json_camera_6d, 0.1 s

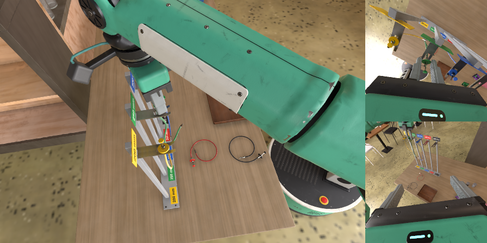R 272 -609 504, -54 82 19, -72 -57 40, 110. L -49 -38 430, 14 55 82, -43 -71 55, 21. Camera 829, -8 -49 -87
{"right": {"position": [0.272, -0.609, 0.504], "rotation": [-0.435, -0.078, -0.897, -0.719, -0.569, 0.398], "gripper": 0.110}, "left": {"position": [-0.049, -0.038, 0.430], "rotation": [-0.890, 0.433, -0.142, -0.434, -0.710, 0.554], "gripper": 0.021}}

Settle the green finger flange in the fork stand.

{"right": {"position": [0.272, -0.609, 0.504], "rotation": [-0.434, -0.078, -0.898, -0.719, -0.570, 0.398], "gripper": 0.110}, "left": {"position": [-0.049, -0.035, 0.430], "rotation": [-0.938, 0.342, -0.053, -0.318, -0.791, 0.524], "gripper": 0.020}}
